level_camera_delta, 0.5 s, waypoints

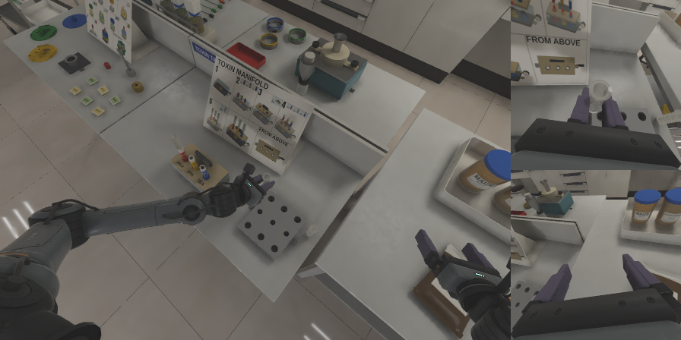R 441 557 92, 24 58 78, 96 0 -30, 94. L 39 708 320, 62 57 54, 66 0 -75, 24. Base. Head 29 63. Camera 836, 0 89 46, 100 0 0

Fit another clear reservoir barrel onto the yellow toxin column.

R500500500 L327421553500480500494 E501500
